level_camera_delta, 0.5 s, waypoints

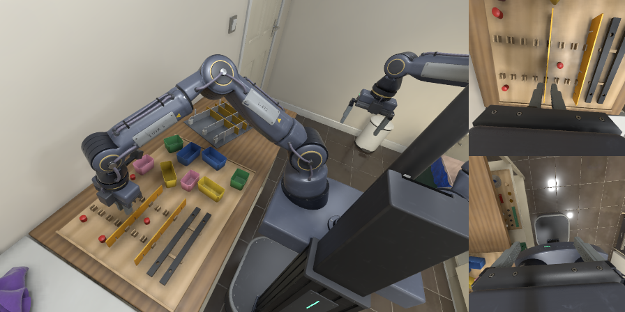R 524 411 643, 0 100 0, 90 0 -43, 110. L -229 585 336, 0 100 0, 90 0 -44, 16. Base. Camera 695, 10 70 71, 99 -15 0

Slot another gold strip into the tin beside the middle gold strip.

R500500500 L498569499 B500500500
